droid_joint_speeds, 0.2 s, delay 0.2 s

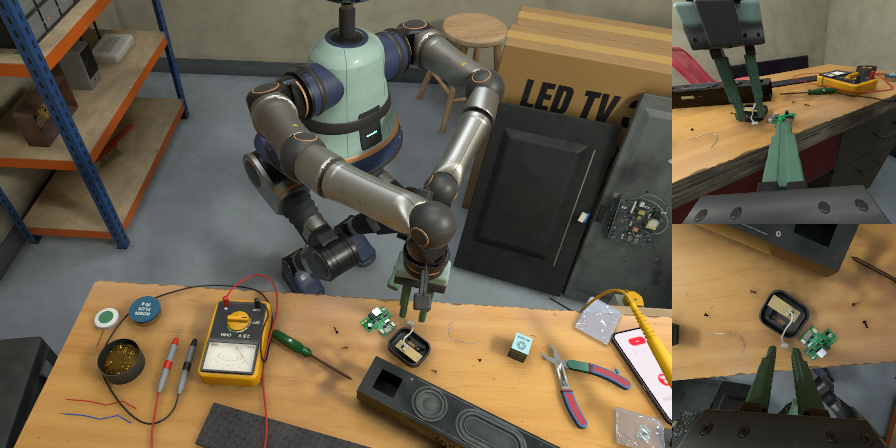R joints 108 25 -107 33 106 -99 -118, 593 -328 768, 0 0 -100, -83 -56 0, 22. L joints 97 -11 -112 64 135 5 153, 522 -302 760, 35 -91 -23, -93 -36 1, 0. Torso joints 39. Camera 868 -744 1521, -51 44 -74, 65 76 0

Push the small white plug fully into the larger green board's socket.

[0.00, 0.00, 0.00, 0.00, 0.00, 0.00, 0.00, 0.73, -0.30, -0.20, 0.29, -0.41, -0.18, -0.17, -0.24, 0.98, 0.000]
